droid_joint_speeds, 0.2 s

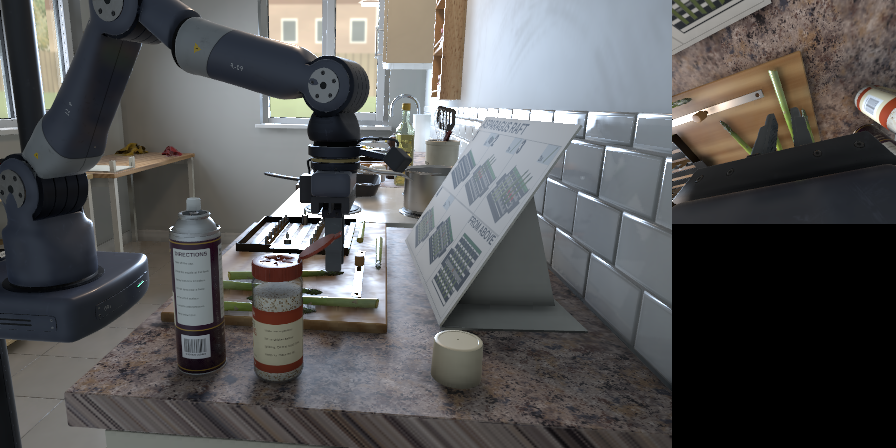R joints 18 45 59 0 75 -17, 591 -173 83, 1 -1 -100, -1 -100 1, 22. Torso joints 496. Base. Camera 653 -812 285, -9 97 -23, 100 10 1

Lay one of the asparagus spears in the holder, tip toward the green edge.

[0.00, 0.09, 0.14, 0.00, -0.23, 0.00, 0.80, 0.000, 0.000, 0.000, 0.00]
